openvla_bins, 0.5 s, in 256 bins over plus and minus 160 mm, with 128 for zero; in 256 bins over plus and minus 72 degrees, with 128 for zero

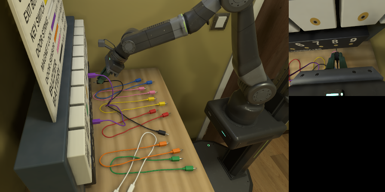R -188 -72 873, -63 65 43, -22 -67 71, 13. Camera 643, 7 -73 -68

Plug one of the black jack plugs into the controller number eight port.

121 129 126 128 128 128 0
